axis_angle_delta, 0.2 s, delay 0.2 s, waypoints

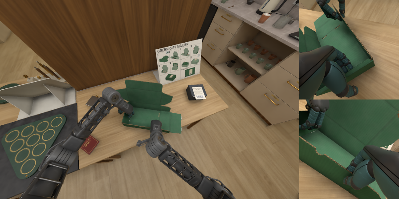R 391 -28 838, 9 -1 -100, 99 -11 9, 0, tips 15 38 124, 22 50 126, 4 51 123, -13 49 122. L 490 174 844, 5 35 -93, 13 92 36, 44, tips 15 -18 125, 24 -77 126, 7 -77 125, -10 -40 66. Base. Head 0 60. Camera 227 0 1505, 50 0 -87, 0 -100 0

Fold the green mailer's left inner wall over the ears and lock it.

right position: -0.2 0.0 -0.9; rotation: -0.46 0.87 -0.16 0.5; thumb: 0.4 3.2 -1.6; index: -0.3 -1.9 -0.9; middle: 0.0 -0.5 -0.3; ring: 0.1 -0.5 -0.2
left position: 0.0 -0.3 -1.0; rotation: 0.90 -0.43 0.05 0.1; gripper: 3.6; thumb: 0.0 -0.7 0.0; index: 0.0 0.3 0.0; middle: 0.0 -0.1 0.1; ring: 0.0 0.0 0.0
base: 0.0 0.0 0.0
head: -0.1 0.0
